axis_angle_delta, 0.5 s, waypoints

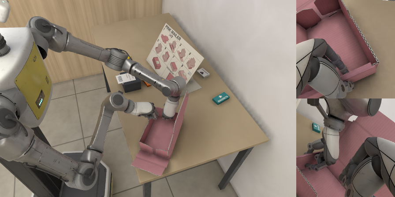R 569 55 946, 33 2 -94, 94 3 33, 0, tips 22 47 87, 19 50 134, 6 47 81, -11 44 71. L 657 146 836, 2 35 -94, 30 89 34, 0, tips 16 -36 132, 20 -55 131, 7 -48 67, -11 -47 60. Base. Camera 519 -635 1884, 3 66 -75, 100 -4 0

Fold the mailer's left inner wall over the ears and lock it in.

right position: 2.9 8.5 -2.7; rotation: 0.32 -0.68 -0.67 13.0; thumb: 0.0 0.0 0.0; index: -0.1 0.2 0.1; middle: 0.0 0.0 0.0; ring: 0.0 0.0 0.0
left position: -0.1 0.2 -0.2; rotation: 0.93 0.05 0.37 0.6; thumb: 0.6 -3.9 -2.2; index: 0.2 1.8 -0.8; middle: 0.0 0.0 0.1; ring: 0.0 0.0 0.1
base: 0.0 0.0 0.0
